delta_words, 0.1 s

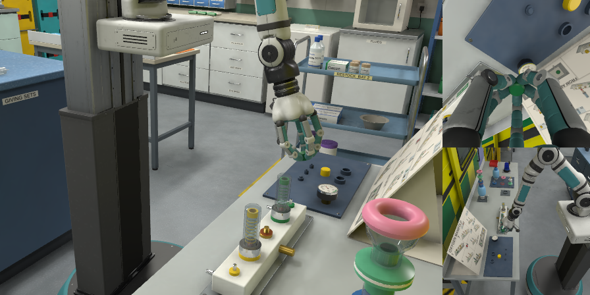R 216 398 962, 32 92 -21, 75 -38 -55, 19, tips 0 -16 145, 15 -6 145, 11 14 146, -9 16 146, -16 -4 145. Base. Camera 515, 2 38 93, 100 -4 0

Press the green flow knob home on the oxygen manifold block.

R left 17 up 13 near 46 tipaway 5 cw 3 tipleft 8 open 7t500529479i463515465m475465462r523463461l538514465
